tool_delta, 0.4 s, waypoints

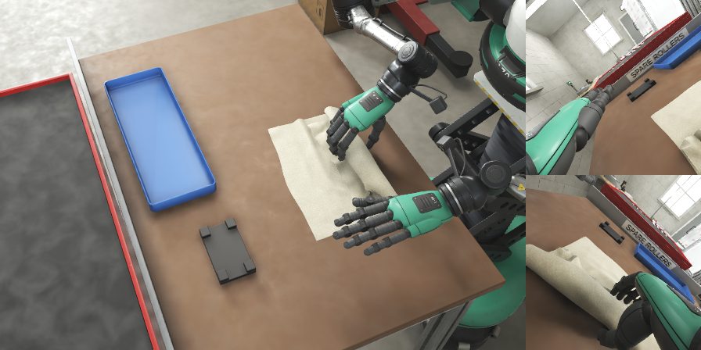R 195 923 783, -11 99 -6, -88 -12 -46, 59, tips 15 10 124, 21 84 125, 4 84 125, -13 83 121, -27 85 109. L 202 875 536, -45 88 -14, 84 47 26, 29, tips 56 -104 74, 27 -143 97, 4 -154 102, -18 -145 97, -40 -123 85. Base. Camera 948, 0 79 61, 100 0 0

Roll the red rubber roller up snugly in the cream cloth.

R500500495500500500501t500499500i500500500m500500500r500501500l500501500 L500500500500500500501t500500500i500500500r500501501l500500500 B500500500
